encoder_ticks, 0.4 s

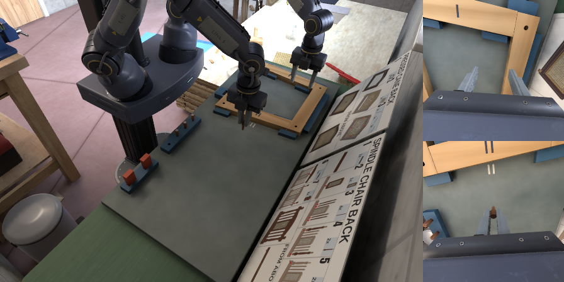R joints -28 47 -12 93 -13 48 -61, 485 -63 104, 0 0 -100, 100 0 0, 12. L joints 13 47 18 78 -38 62 -71, 565 243 103, 0 0 -100, 100 0 0, 60. Torso joints 528. Base. Camera 752 -663 719, -37 56 -74, 84 54 0
1733,2580,1907,3107,1895,2598,1349,12,2200,2586,2253,2935,1612,2749,1243,60,528,0,0,2048

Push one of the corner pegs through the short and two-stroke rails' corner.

1727,2737,1938,2821,1916,2732,1360,0,2200,2586,2254,2935,1613,2750,1243,60,528,0,0,2048
